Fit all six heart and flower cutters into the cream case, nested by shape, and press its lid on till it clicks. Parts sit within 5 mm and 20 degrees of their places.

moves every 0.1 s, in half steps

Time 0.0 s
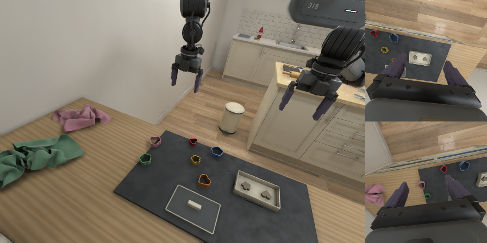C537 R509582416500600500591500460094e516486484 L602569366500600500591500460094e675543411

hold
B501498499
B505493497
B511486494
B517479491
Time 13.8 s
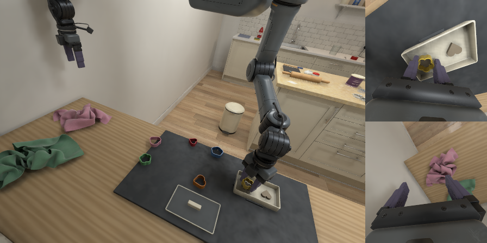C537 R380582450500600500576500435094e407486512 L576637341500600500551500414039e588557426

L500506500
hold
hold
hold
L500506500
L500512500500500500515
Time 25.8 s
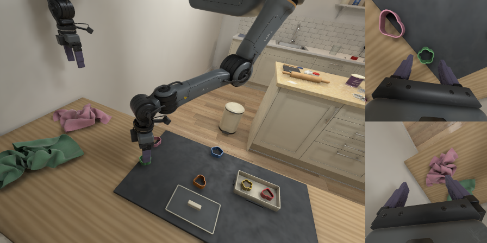C537 R381582450500600500576500435094e407486512 L475631363500600500535500406064e553552402

L500502500500502500500
L501514502
L503526505500502500500
L503530505
L501528502
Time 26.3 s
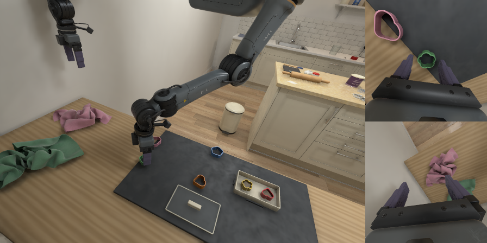C537 R381582450500600500576500435094e407486512 L476637364500600500534500406064e552551402

L502526501
L502524501
L502514501
hold
hold
L500500500500500500460
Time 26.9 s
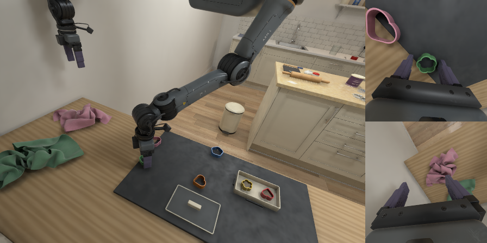C537 R380582450500600500576500435094e407486512 L476641364500600500534500406064e551551401

L500500500500500500460
L500500500500500500460
L500500500500500500460
L500500500500500500460
L500500500500500500490
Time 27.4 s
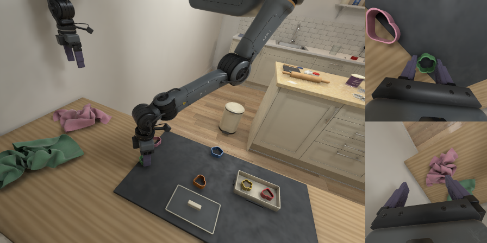C537 R380582450500600500576500435094e407486512 L476641364500600500534500406046e551551401

L500488500500500500490
L500468500500500500490
L507454498500502500500
L518446495
L540450490500506500500
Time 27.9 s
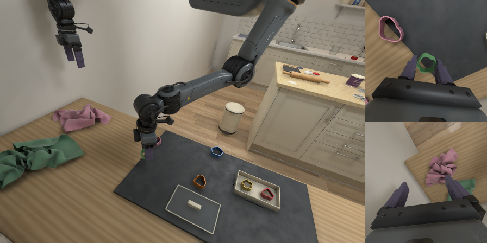C537 R380582450500600500576500435094e407486512 L479630363499600500532500405046e556553403

L573468483500510500500
L600486478501512498500
L613496473501514498500
L616500472500514500500
L615504474500514500500
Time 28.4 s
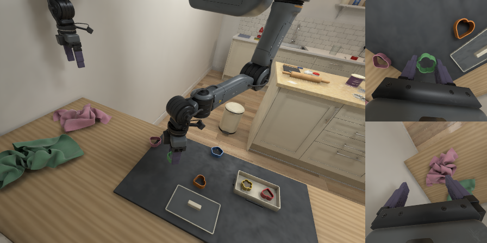C537 R381582450500600500576500435094e407486512 L507626356499600500520500402046e576558411

L615504474501516498500
L616502472501516498500
L614500471500514500500
L613502473500514500500
L613502473500514500500
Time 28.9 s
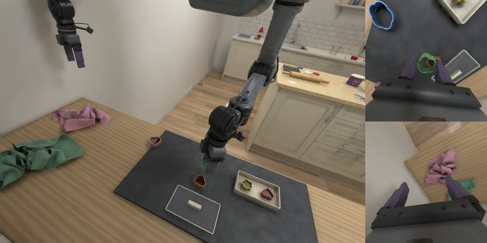C537 R380582450500600500576500435094e407486512 L539627349499600500505500400046e588558422

L615502474501514498500
L615502474499514498500
L615502474498516499500
L604506475500514500500
L585516478500508500500
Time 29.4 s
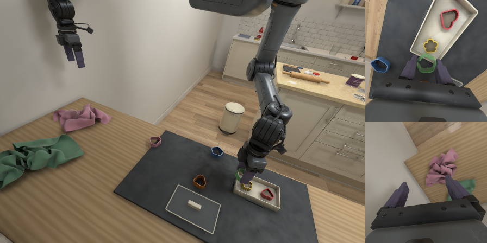C537 R381582450500600500576500435094e407486512 L568628343499600500493500400046e588557428

L558524485501504498500e507502491
L531528494501502498500
L509524498
hold
hold
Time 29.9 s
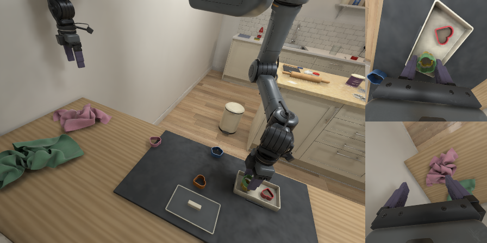C537 R381582450500600500576500435094e407486512 L576633341500600500491500400046e590557426

hold
L500500500
L500502500
L500504500500502500500
L500506500
L500506500
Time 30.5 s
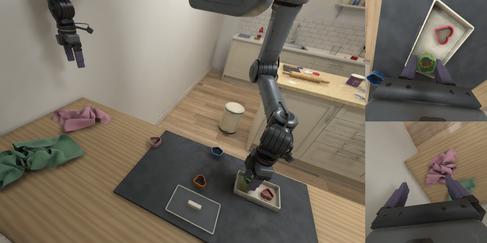C537 R380582450500600500576500435094e407486512 L576634341500600500490500401046e591557425

L498506499
L498508499
L500506500
hold
hold
hold
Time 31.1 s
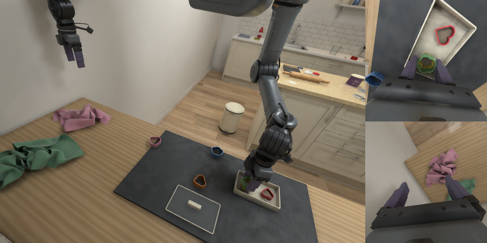C537 R381582450500600500576500435094e407486512 L576636341500600500490500401046e591557425

L500514500
L500526500500500500515
L502520501500500500505
hold
hold
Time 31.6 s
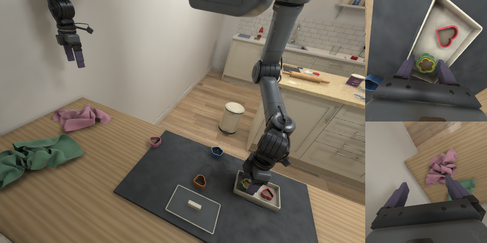C537 R380582450500600500576500435094e407486512 L576639341500600500490500401058e593557424

hold
L500500500
hold
hold
L500478500
L498456499500498500500
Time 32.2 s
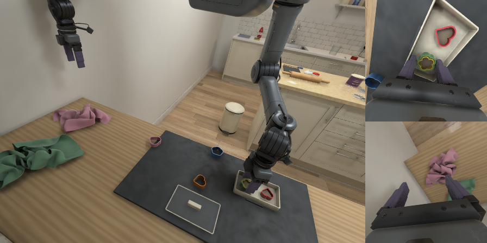C537 R381582450500600500576500435094e407486512 L576636341500600500490500401051e592557424

L490448499500490500500
L479448500500478500513
L465466501500458500500
L449488503500440500500
L441500502500432500500
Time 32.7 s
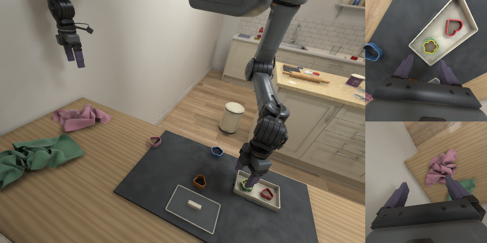C537 R380582450500600500576500435094e407486512 L566627341500600500528500404064e586557428

L439502502500430500500
L437502501500430500500
L437502501500430500500
L439502502500430500500
L440500500500430500500
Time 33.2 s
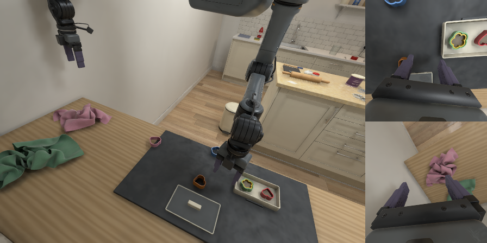C537 R381582450500600500576500435094e407486512 L549628341500600500582500443064e586558424

L437500501500428500500
L437500501500428500500
L440502500500430500500
L442504500500434500500
L452512501499452502500
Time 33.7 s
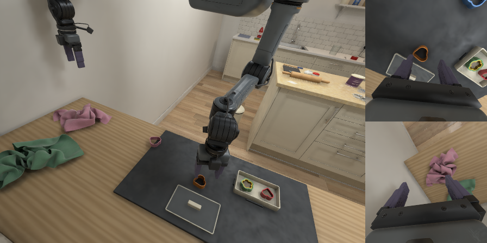C537 R380582450500600500576500435094e407486512 L533628341500600500600500505064e580558417

L465520501499474502500
L481516501500488500500
hold
hold
hold
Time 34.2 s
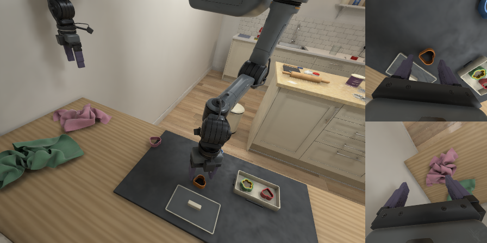C537 R381582450500600500576500435094e407486512 L529631342500600500599500513064e575558415

L502514501
L502528501500502500500
L501530502
L502528501
L500526500
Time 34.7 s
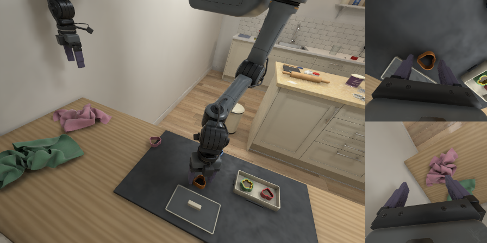C537 R381582450500600500576500435094e407486512 L530637342500600500599500513064e573558416

L500522500
L500514500
hold
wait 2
L500500500500500500460
L500500500500500500460
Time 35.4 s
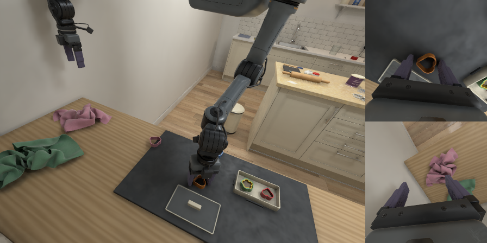C537 R380582450500600500576500435094e407486512 L530641342500600500599500512064e571558415

L501500498500500500460
hold
L500498500500500500460
L500498500500500500490
L500488500500500500490
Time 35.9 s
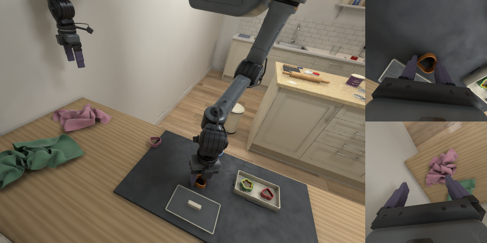C537 R380582450500600500576500435094e407486512 L530640342500600500599500513044e571558415

L500466500500500500490
L508448500500508500500
L519438499500518500500
L538450496502536501500
L560474492502560501500
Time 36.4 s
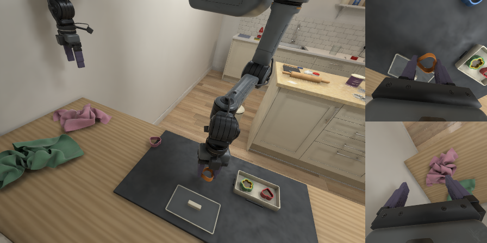C537 R380582450500600500576500435094e407486512 L536627341499600500600501491044e580558417

L574492489500574500500
L577500490500576500500
L577502490500576500500
L578502488500576500500
L578502488498578499500
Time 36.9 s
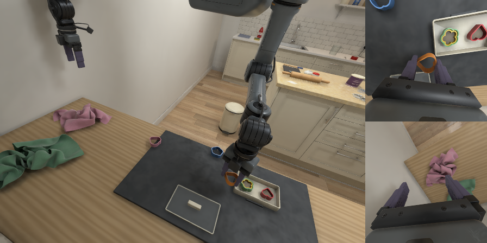C537 R380582450500600500576500435094e407486512 L555627339499600501573501431044e584558423

L578500488498578499500
L579502491501576498500
L577502490501576498500
L578500488500578500500
L578502488500578500500
